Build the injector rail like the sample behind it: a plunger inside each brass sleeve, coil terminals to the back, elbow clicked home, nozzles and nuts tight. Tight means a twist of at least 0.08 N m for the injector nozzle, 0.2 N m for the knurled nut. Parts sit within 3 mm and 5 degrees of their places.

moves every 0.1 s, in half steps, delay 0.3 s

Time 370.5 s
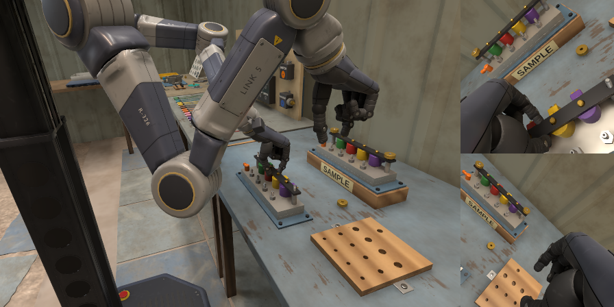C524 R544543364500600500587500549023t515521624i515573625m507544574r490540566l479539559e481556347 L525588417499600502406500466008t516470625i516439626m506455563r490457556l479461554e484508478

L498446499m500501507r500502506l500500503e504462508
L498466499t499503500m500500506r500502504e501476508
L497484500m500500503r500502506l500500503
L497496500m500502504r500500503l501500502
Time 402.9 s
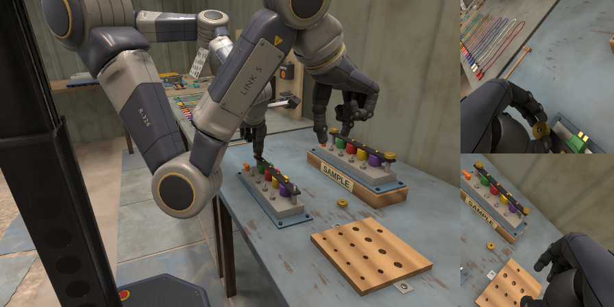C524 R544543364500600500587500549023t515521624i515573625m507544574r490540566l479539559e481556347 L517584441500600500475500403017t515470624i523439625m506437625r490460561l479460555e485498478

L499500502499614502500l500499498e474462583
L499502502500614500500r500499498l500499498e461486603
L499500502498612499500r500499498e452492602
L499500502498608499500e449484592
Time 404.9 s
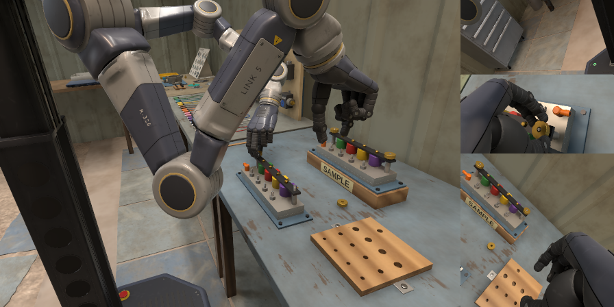C524 R544543365500600500587500549023t515521624i515573625m507544574r490540566l479539559e481556346 L516585442501600500564500577016t514469624i524439625m506437625r490457556l478459551e481494494

hold
Lt499489497m500507497
L501500496500498500500t500495499i499502500m500504499
L502500497500496500500t500501500i500499500m500499500
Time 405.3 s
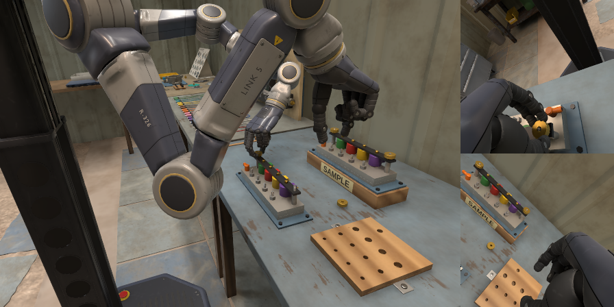C524 R544543365500600500587500549023t515521624i515573625m507544574r490540566l479539559e481556346 L516585442500600500576500565016t514469624i524439625m506437625r490457556l478459551e483496489

L501500498500494500500t500501500i500498500m500498500
L501500498498490499500t500503500i500497500m500497500
L500502497498466499500t500504500i500497500m500497500
L498502499500430500500t500503500
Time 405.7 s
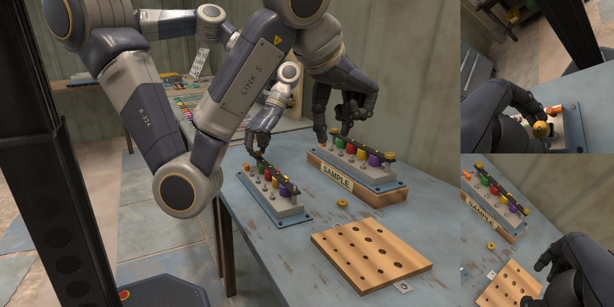C524 R544543365500600500587500549023t515521624i515573625m507544574r490540566l479539559e481556346 L516585442499600500575500567019t515471624i524437625m506435625r490457556l478459551e483496489

L497500500500402500500i500498500
L497500500500390500500i500499500
L497500500500386500500i500498500m500499500r500501502l500501501
L497500498500384500500t500501500r500504504l500501504
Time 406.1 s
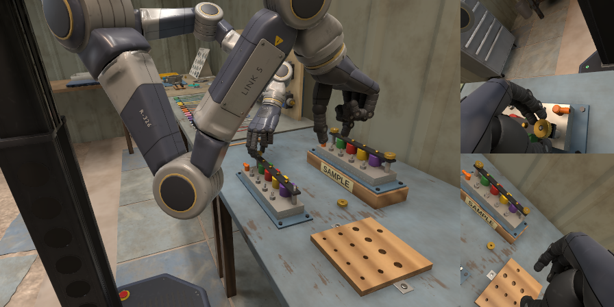C524 R544543364500600500587500549023t515521624i515573625m507544574r490540566l479539559e481556346 L517585441500600500537500593026t514474624i524434625m506432625r490457556l478459551e478492501

L497500498500402500500i500498500r500501505l500501503
L498502499500430500500r500501503l501501505
L500502497501448498500r500499505
L498502499500456497500l500500503
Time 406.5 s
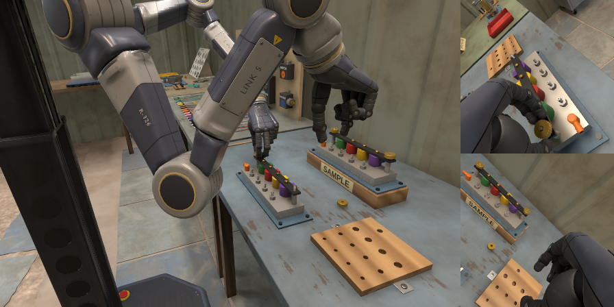C524 R544543365500600500587500549023t515521624i515573625m507544574r490540566l479539559e481556346 L516584441499600500458500591028t514474624i524432625m506431625r490460559l478460554e473479507

L500500497500456497500l500500502e511470466
L501500498500440500500r500500502l500500502e513478462
L500502500500412500500e514500471
L497504500500394500500t501500500r500501501e514538495
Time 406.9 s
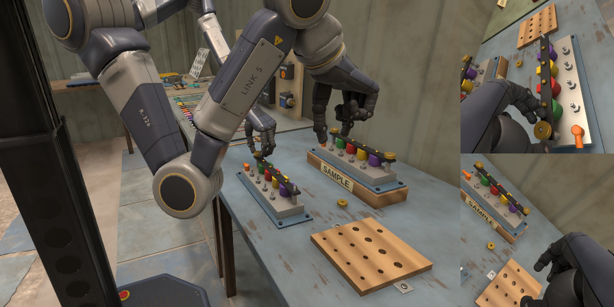C524 R544543365500600500587500549023t515521624i515573625m507544574r490540566l479539559e481556347 L517584441500600499428501569028t514475624i524431625m506431625r490459564l478460558e476472500

L494504501502388501500r500501501l501501501
L497502500502388501500
L500502497502386501500
L500502497500384500500
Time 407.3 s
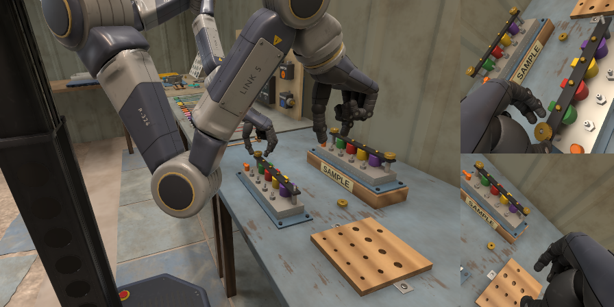C524 R544543365500600500587500549023t515521624i515573625m507544574r490540566l479539559e481556347 L517585442500600499400500503029t515475624i524431625m506431625r490459565l478461559e479478496

L498502496500384500500e520554440
L500502497500384500500
L500502497501384498500e510548443
L500502500500384500500
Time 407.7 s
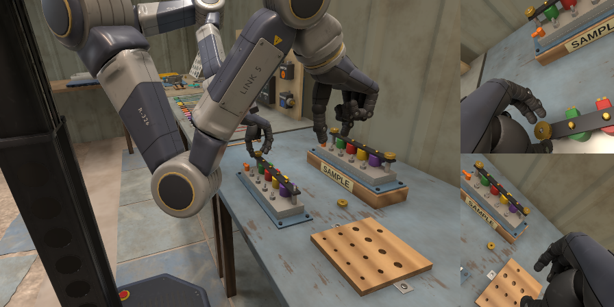C524 R544543364500600500587500549023t515521624i515573625m507544574r490540566l479539559e481556347 L516585442500600500433500426029t515475624i524431625m506431625r490460566l479461560e484490484

L500500500500386500500e502538457
L497502500500408500500
L497502498500454500500
L497502500500488500500
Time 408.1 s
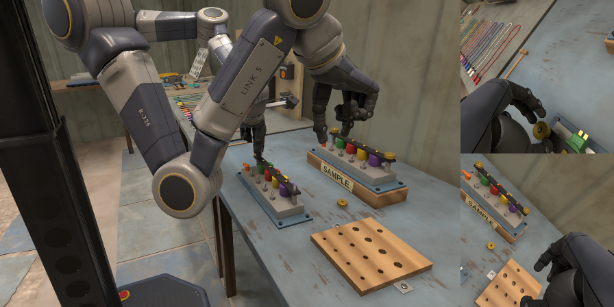C524 R544543364500600500587500549023t515521624i515573625m507544574r490540566l479539559e481556347 L517585441500600500514500401029t515475624i524431625m506431625r490460566l479461560e486501473

hold
hold
Lt500496500i500505500m500505500
hold
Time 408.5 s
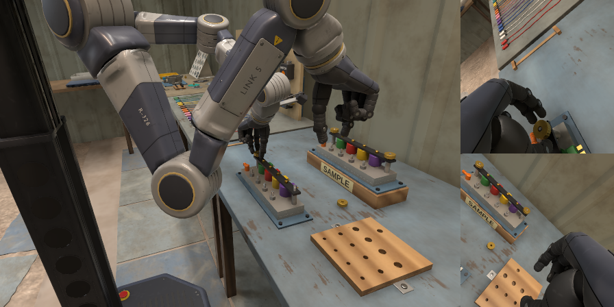C524 R544543364500600500587500549023t515521624i515573625m507544574r490540566l479539559e481556347 L516585441500600500534500406029t515475624i524431625m506431625r490460566l479461560e486503471

Lm500505500
Lt500497500i499505500m500505500
Lt500502500i500505500m500505500
Li500505500m500501500
Lt500495499i500501499m500502498l500500499
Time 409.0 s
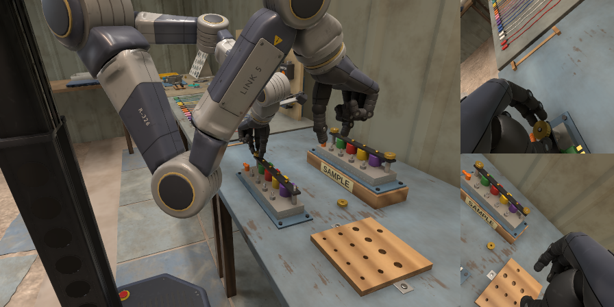C524 R544543364500600500587500549023t515521624i515573625m507544574r490540566l479539559e481556347 L517585441500600500534500406021t515472624i524436625m506436625r490460566l479461560e486503471

Lt501489497i499503498m500504497r500500497l500500498
Lt501489498l501500497
Lt501491498i499505498
L498500499500522500500m500505499r500500497l501499497
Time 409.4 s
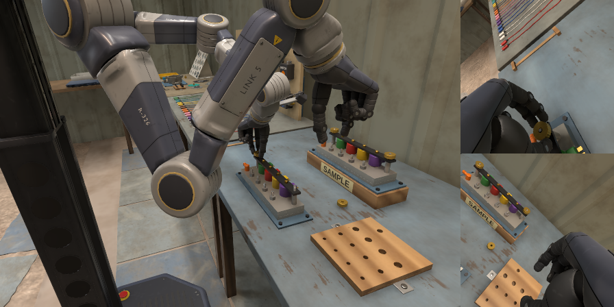C524 R544543365500600500587500549023t515521624i515573625m507544574r490540566l479539559e481556347 L516585442500600500534500406019t515472624i524438625m506438625r490460566l479461560e486503471

L500500500500566500500
L500500500500602500500m500506498r500500497l500500497e502454531
L500502500500614500500t500491498i499506499r499500497l500500498
L500502500500614500500t500489497m500506497l500500498e496448552
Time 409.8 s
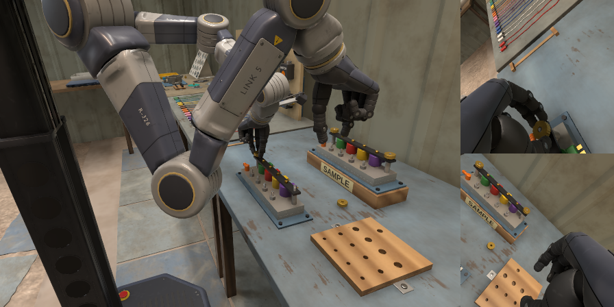C524 R544543364500600500587500549023t515521624i515573625m507544574r490540566l479539559e481556347 L517585441500600500521500402017t515470624i524438625m506438625r491460562l480461556e486501473

L500500500498614499500t500487496m500506497r500499497l500499498e489444559
L499502502498614499500r500499498e480460577
L497502500500614500500m500506498l500499498e471476590
L497502500500614500500r500499499e458488603
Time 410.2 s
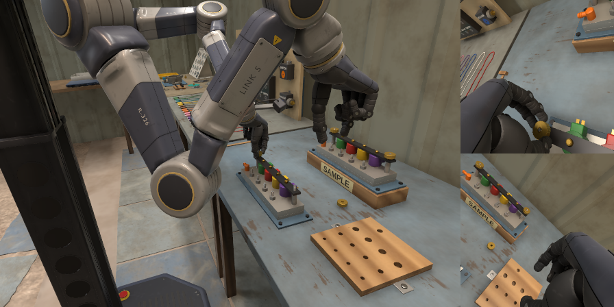C524 R544543364500600500587500549023t515521624i515573625m507544574r490540566l479539559e480556347 L517585441499600500440500420017t515471624i524439625m506439625r490460559l479460553e485490484

L500502500498614499500e450494602
L500500500498610499500
L500500500498600499500t499488497r499499499l500499499e477440525
L500502500498592499500
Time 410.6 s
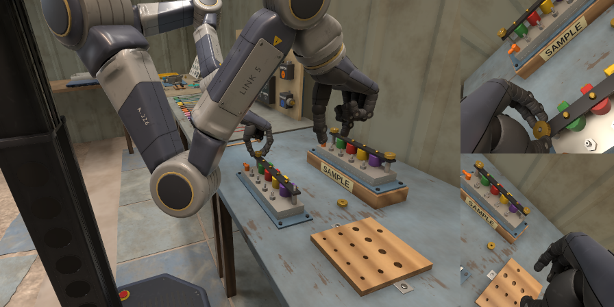C524 R544543364500600500587500549023t515521624i515573625m507544574r490540566l479539559e481556347 L516585441499600500400499494016t516470624i524439625m506439625r490459557l479459551e477487504

L500500500498580499500
L503500500498568499500
L504500498498562499500i498507498m500507497r500499500e513472462
L503500500500568500500e510496480
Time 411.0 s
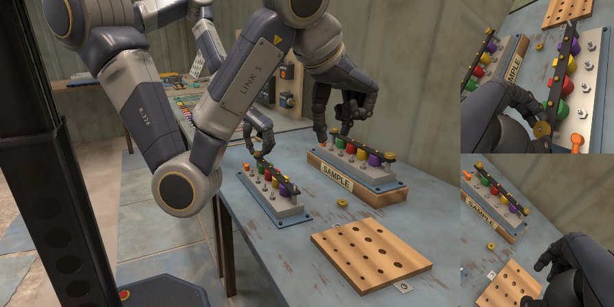C524 R544543365500600500587500549023t515521624i515573625m507544574r490540566l479539559e481556347 L516585441500600500423500563016t516470624i524438625m506438625r490458556l478458551e474475504

L501500498499588502500e510528497
L502500497499604502500e510558507
L501500498500612500500e511584506
L501500498501614498500e520598483
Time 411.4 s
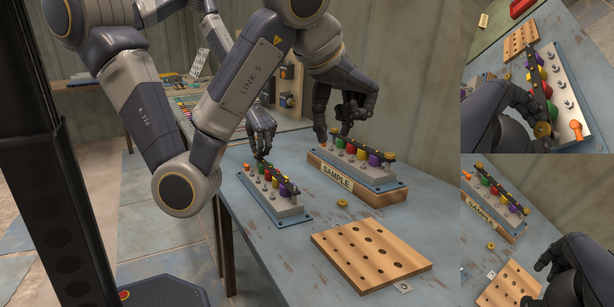C524 R544543365500600500587500549023t515521624i515573625m507544574r490540566l479539559e481556347 L516585441501600500466500594016t516470624i524439625m506439625r490457556l478458550e477475500

L502502501501614498500
L502502501500598500500e533554422
L501500498502556501500
L501500498500518500500
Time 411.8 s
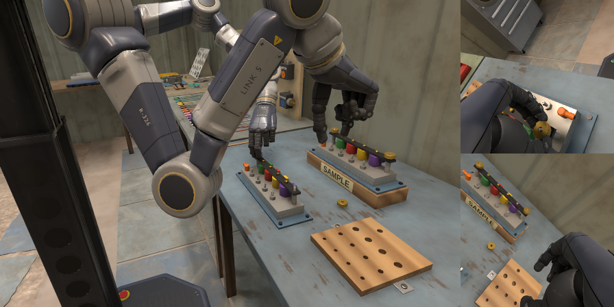C524 R544543365500600500587500549023t515521624i515573625m507544574r490540566l479539559e480556347 L516585441500600500548500588016t516470624i524439625m506439625r490457556l478458550e481493495

hold
Lt498489496
L501502498500498500500t499493498i499504498m500505498
L501502498500496500500t500498500i500501500m500501500
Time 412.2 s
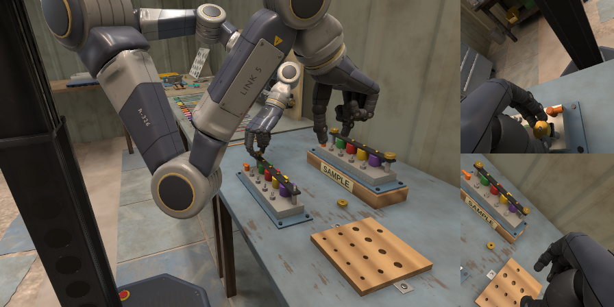C524 R544543364500600500587500549023t515521624i515573625m507544574r490540566l479539559e481556347 L516585441500600500576500565016t516470624i524438626m506438625r490457556l478458550e483496489

L501502498500494500500t501501500i500499500m500499500
L501500498500492500500t500502500i500498500m500498500
L498502499500478500500t500504500i500497500m500497500
L498502499501444498500t500505500i499495500m500495500r500500501l500500501
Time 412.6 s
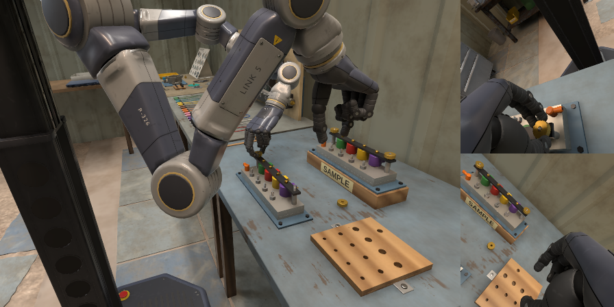C524 R544543364500600500587500549023t515521624i515573625m507544574r490540566l479539559e481556347 L516585441500600500575500566018t515470624i524437626m506437626r490457556l478458550e483496489

L498502499501412498500t500503501i499495500r500503503l500501503
L498500499498392499500t500502500i500497499r500502506l501503504
L497500498498386499500r500501504l500501504
L497500498498384499500r500500503l500501503
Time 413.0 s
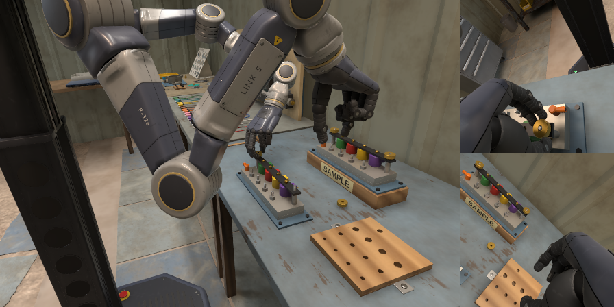C524 R544543364500600500587500549023t515521624i515573625m507544574r490540566l479539559e481556347 L517585441500600501553499585026t515474624i524433626m506433626r490457557l478458551e479493499

L497500498498394499500r500500502l500500502
L498500499498424499500r500500502
L500500497500454500500i500500501r500500502l501500502
L500502497500466500500r500500502
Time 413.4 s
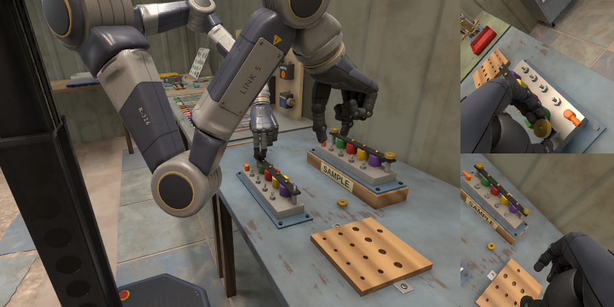C524 R544543365500600500587500549023t515521624i515573625m507544574r490540566l479539559e481556347 L516585442500600500472500596029t515475624i524431625m506431626r490459562l478460556e473481508

L498502499500468500500r500500502
L498500499500468500500r500500502l500500502
L500500497501468498500e507476473
L500500497501458498500
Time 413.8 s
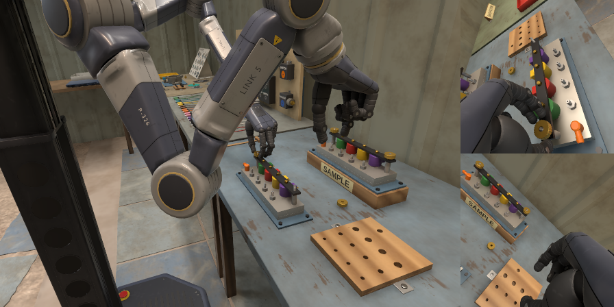C524 R544543365500600500587500549023t515521624i515573625m507544574r490540566l479539559e481556347 L516585441499600500439500579029t515475624i524431626m506431626r490459564l478461558e475474502

L498502499500428500500e511496476
L500502500500402500500e513524485
L496504502502392501500
L496504499502390501500e524554471
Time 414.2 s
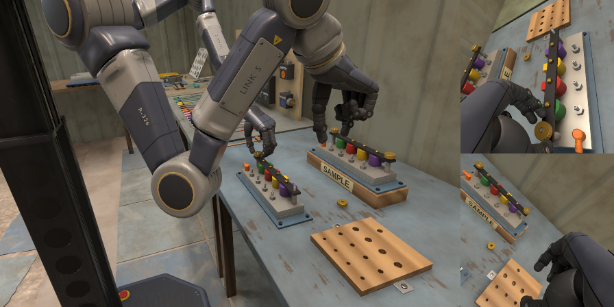C524 R544543365500600500587500549023t515521624i515573625m507544574r490540566l479539559e481556347 L517584441500600500418501557029t515475624i524431626m506431626r490459566l478461559e477471497

L498502496500388500500e523580472
L498502499500386500500
L498502499500384500500
L500502497500384500500e518554436
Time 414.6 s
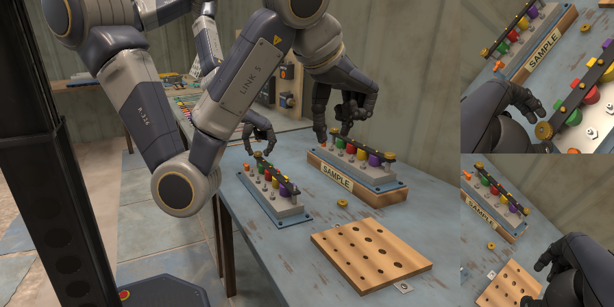C524 R544543365500600500587500549023t515521624i515573625m507544574r490540566l479539559e481556347 L517585441500600500402500480030t515476624i524431626m506431626r490459566l478461559e481484492

L500502497500384500500
L500502497501384498500e507540443
L500502500502384501500e504532444
L498500499500394500500
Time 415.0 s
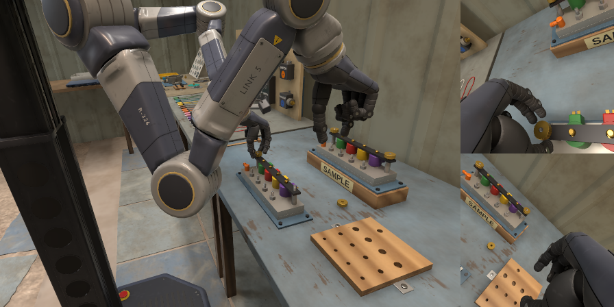C524 R544543365500600500587500549023t515521624i515573625m507544574r490540566l479539559e481556346 L516585442500600499452499412030t515476624i524431626m506431626r490459566l478461559e485498481

L497502500500434500500
L499502502500476500500
hold
R497500500
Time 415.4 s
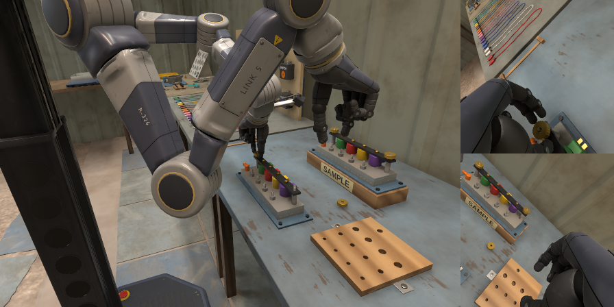C524 R544543364500600500587500549023t515521624i515573625m507544574r490540566l479539559e480556347 L516585441500600500530500405030t515476624i524431626m506431626r490459566l478461559e485505472

Lt500497501i500506500m500505500
L497502500t500496501m500506500
Lt500496500i500507499
Lt500494500i500507500m500506500
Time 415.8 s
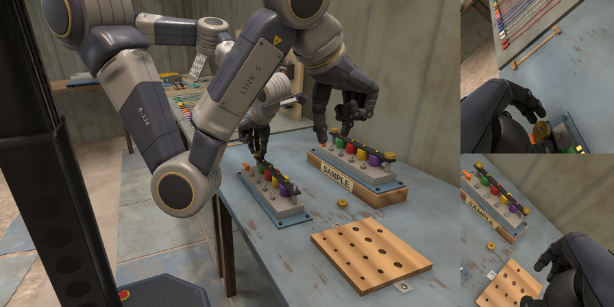C524 R544543364500600500587500549023t515521624i515573625m507544574r490540566l479539559e481556347 L517585441500600500534500406028t515475624i524432626m506432626r490459566l478461559e485505472

Lt500494500i500506500m500506500
Lt500499500i500501500m500502500
Lt500494498i499502499m500503498l501500500
Lt501488496i499504498m500505497r500500497l501500498
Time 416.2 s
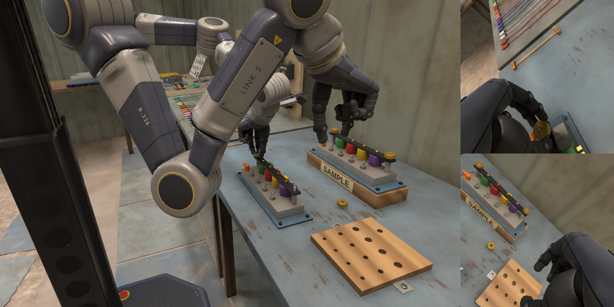C524 R544543365500600500587500549023t515521624i515573625m507544574r490540566l479539559e481556347 L516585441500600500534500406018t515472625i524439626m506438626r490459566l478461559e485505472

L498502499500508500500t501484495i498507497m500507496
L498502499500548500500l501500497e502476514
L500500500500592500500t500485496i499508498m500509497r500500497
L500500500500612500500i499508498l501500498e500452540
L499500502500614497500r500500497l500500498
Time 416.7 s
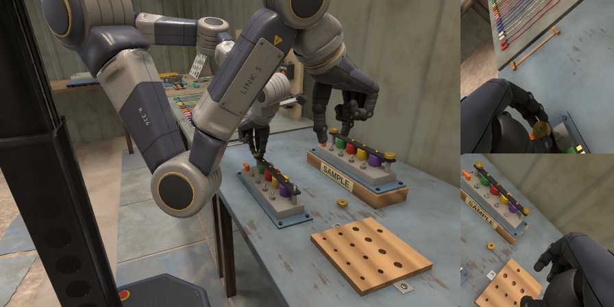C524 R544543364500600500587500549023t515521624i515573625m507544574r490540566l479539559e481556347 L517585441500600500527500404016t516470624i524439625m506438626r490459563l479461557e485503473

L499500502498614499500e493448557
L500502500500614500500r500500497l500500498e485444564
L497502500500614500500e475462581
L497500500500614500500i499506498r500499497l500499498e464476595
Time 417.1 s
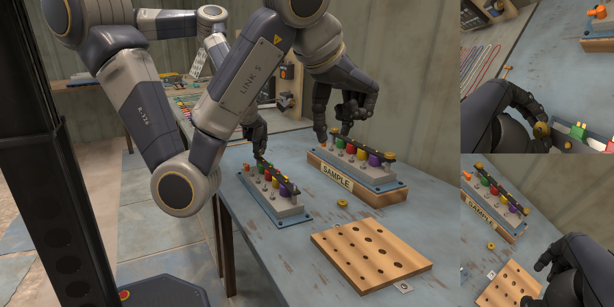C524 R544543364500600500587500549023t515521624i515573625m507544574r490540566l479539559e480556347 L517585441500600500447500415016t516471625i524440625m507439626r490459561l479461555e485493483

L497502500500612500500e456486597
L499502502498608499500e451488590
L499500502498600499500t500484495r500499499l500499499
L500502500498594499500e486440509
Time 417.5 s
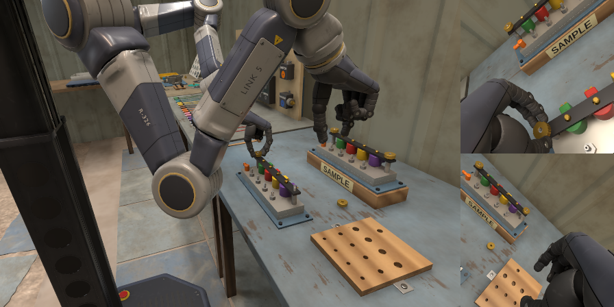C524 R544543364500600500587500549023t515521624i515573625m507544574r490540566l479539559e481556347 L517585441499600501401499485016t516471625i524440625m507439626r490459558l479460553e478488501

L502502501498582499500
L502500501498566499500m499509496r499499499l500499499
L503500500497556500500
L503500500499552502500e512472464
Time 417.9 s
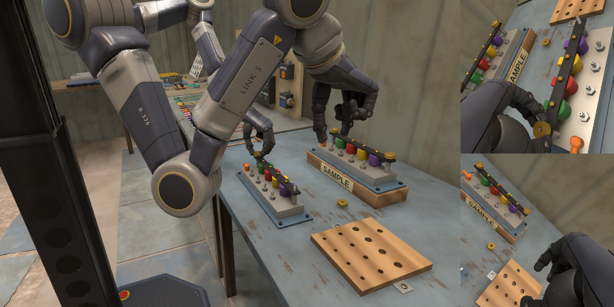C524 R544543365500600500587500549023t515521624i515573625m507544574r490540566l479539559e481556347 L516585441500600501417500556016t516470625i524439626m507438626r490458557l478459552e474478506

L503500500500554500500
L501500498500574500500e505524504
L502500497498598499500e505558516
L501500498500612500500e511584508
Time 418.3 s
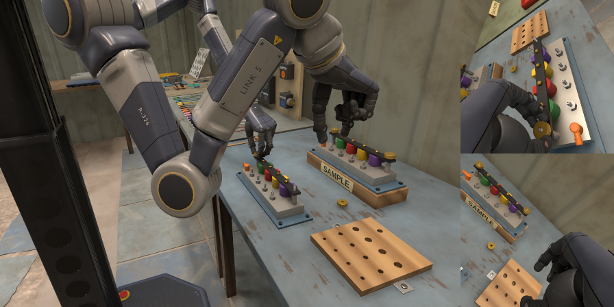C524 R544543365500600500587500549023t515521624i515573625m507544574r490540566l479539559e481556347 L516585441500600500449500586016t516470624i524439626m506438626r490457556l478458551e476473499

L501500498500614500500e517596487
L502502501500614500500
L502500501500608500500
L501500498500570500500t498486496
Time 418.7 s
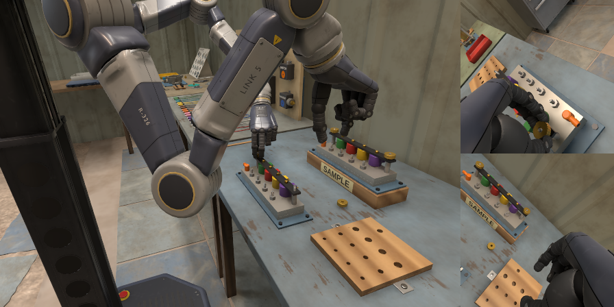C524 R544543365500600500587500549023t515521624i515573625m507544574r490540566l479539559e481556347 L516585441500600500522500598016t517470624i524440626m506439626r490457556l478458551e478489500

L501500498500526500500
hold
hold
L501500498501500498500
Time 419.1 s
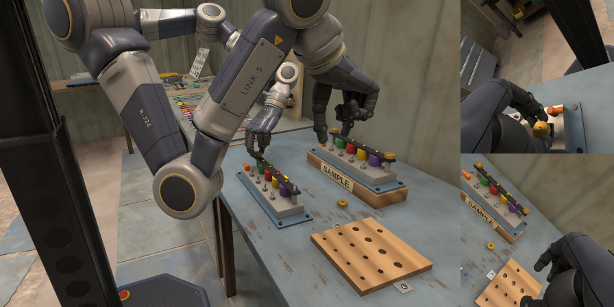C524 R544543364500600500587500549023t515521624i515573625m507544574r490540566l479539559e481556346 L516585441499600500575501566016t516470624i524439626m506438626r490457556l478458551e483496489

Rt500497501i500504501m499500504
Rt499487502i502514502m499503520
Rt500476501i504523501m498525543
Rt500472498i504525498m499549546
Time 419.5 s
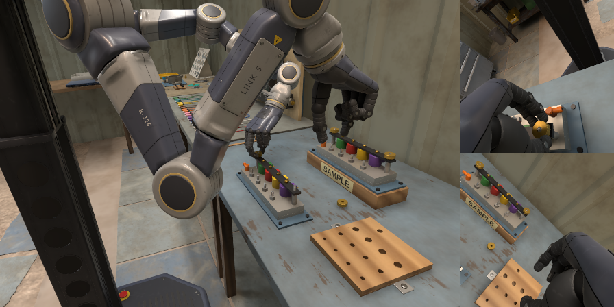C524 R544543365500600500587500549023t515521624i515573625m507544574r490540566l479539559e481556346 L516585442500600500576500565016t515470624i524439626m506438626r490457556l478458551e483496488

Rt500478497i506519497m500558531
Ri505510498m502538510
Ri504504499m502521500
hold
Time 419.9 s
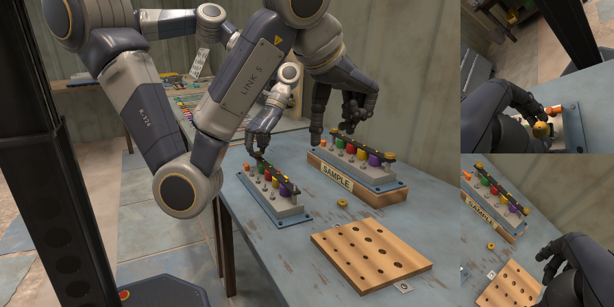C524 R544543365500600500587500549076t515496625i519599626m504575622r490540566l479539559e481556346 L516585442500600500576500565016t515470624i524439626m506438626r490457556l478458551e483496488

Rt500503501i501495501m500497500 Lt499489497i499506498m500508497
Rt500511501i500486501m500488500 Lt500496499i500502499m500503499
Rt500511501i500486501 Lt500501500i500499500m500499500
Rt500513501i500489500m500489500 Lt500502500i500498500m500498500
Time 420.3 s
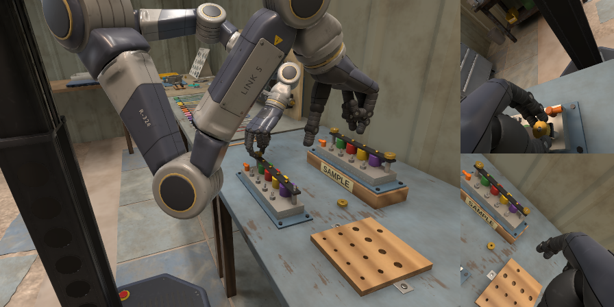C524 R544543365500600500587500549096t515488623i524605624m506606625r490540566l479539559e481556346 L516585442500600500576500565016t515470624i524439626m506438626r490457556l478458551e483496488

Rt500511500i500490500m500488500 Lt500503500i500497500m500497500
Rt500512500i500489500m500488500 Lt500504500i500496500m500496500
Rt500511500i500489500m500488500 Lt500505500i499492500m500493499r500502503l500501501
Rt500511500i500489500m500488500 Lm500495499r500502506l501502505
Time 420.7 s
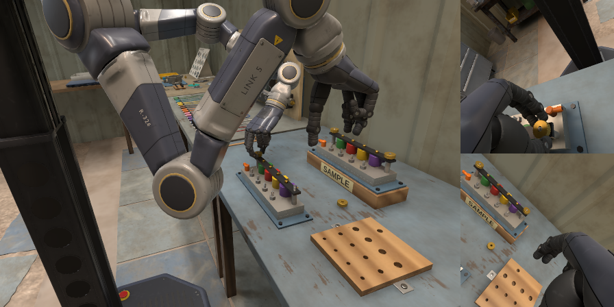C524 R544543365500600500587500549075t515501625i524590626m506591625r490540566l479539559e481556346 L516585442500600500576500565020t516471624i524437626m506435626r490457556l478458551e483496488

Rt500510500i500495500m500495500 Lt499502500i499496500r500501505l500502504
Rt500508500i500495500m500495500 Lr500500503l501502506
Rt501507499i500494499m500495499 Lr500500502
Rt501500500i500498500m500497500 Lm500501500r500500502l501501504
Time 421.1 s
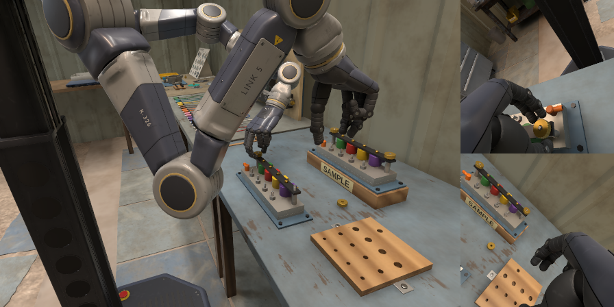C524 R544543365500600500587500549047t515515625i524576626m506576626r490540566l479539559e481556346 L517585441500600500576500565032t516476624i524429626m506429625r490459560l478460554e483496488

Rt501508499i500495499m500496499 Lr500500502
Rt500499500i500501500m500501500 Lr500500502
Ri500501500 Lr500500502
Rt499497500 Le493516512
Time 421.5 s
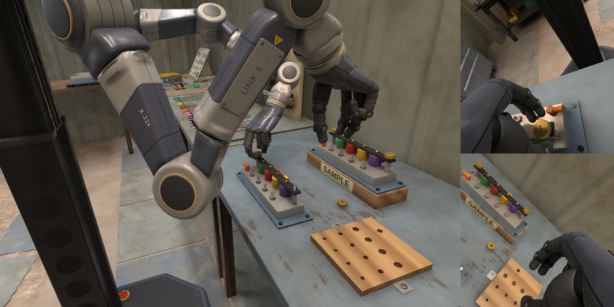C524 R544543365500600500587500549036t515521624i524571625m506572625r490540566l479539559e481556346 L517585441500600500576500565032t515477624i523429626m506429625r490459563l479461558e483496488

Lr500500502e489532522
Le491540518
Le487542518
Le487540515
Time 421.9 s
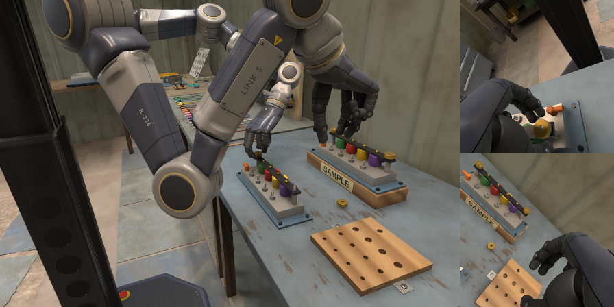C524 R544543364500600500587500549036t515521624i524572625m506572625r490540566l479539559e480555347 L517585441500600500576500565032t515477624i523429626m506430625r490459565l479461559e482499490

Le488540509
Le488542506
Le488542503
Le486544499
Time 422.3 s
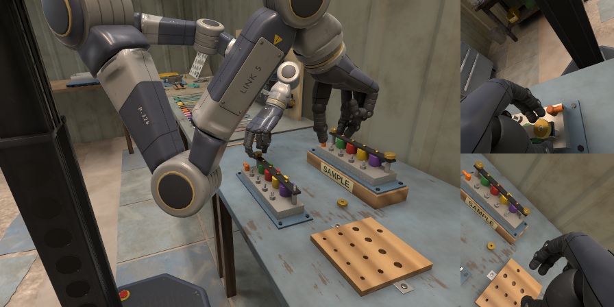C524 R544543365500600500587500549036t515521624i524572625m506572625r490540566l479539559e480556347 L517585441500600500576500565032t515477624i523429626m506430625r490459566l479461559e479509494

Le486540495
Le487538490
Le488538489
Le488538486
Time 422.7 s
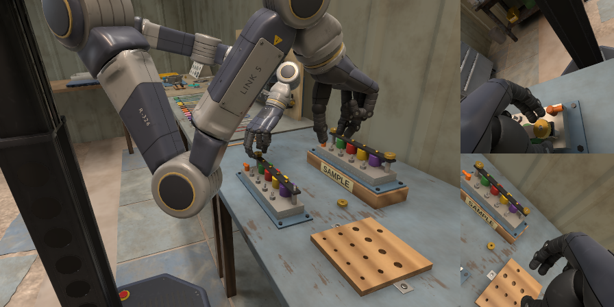C524 R544543365500600500587500549036t515521624i524572625m506572625r490540566l479539559e481556347 L517585441500600500576500565032t515477624i523429626m506430625r490459566l479461559e476518494

hold
hold
L497490500
L496476502500498500500
